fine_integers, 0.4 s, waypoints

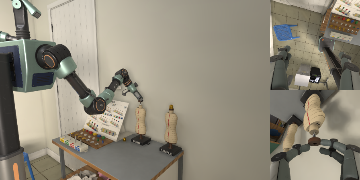R 598 -413 308, 40 -45 -80, 78 63 3, 22, tips 0 -20 129, 12 21 131, -12 18 130. L 314 327 487, 0 0 -100, 0 -100 0, 126, tips 0 75 145, 12 -74 147, -12 -74 147. Base. Camera -498 -995 591, 85 50 -16, 50 -87 -2
59757,-41297,30804,10985,22788,-3257,2244,0,-2026,12941,1152,2054,13064,-1151,1804,12981,31448,32680,48739,31412,0,-36,12610,0,7514,14544,1152,-7409,14653,-1151,-7409,14653,0,0,0

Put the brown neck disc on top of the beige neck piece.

59695,-41304,29752,10987,22786,-3253,1884,0,-1821,12836,1151,1713,12971,-1152,1743,13052,31429,32669,48750,31421,1,-20,12610,0,7515,14544,1151,-7409,14653,-1151,-7409,14653,-6,-7,0
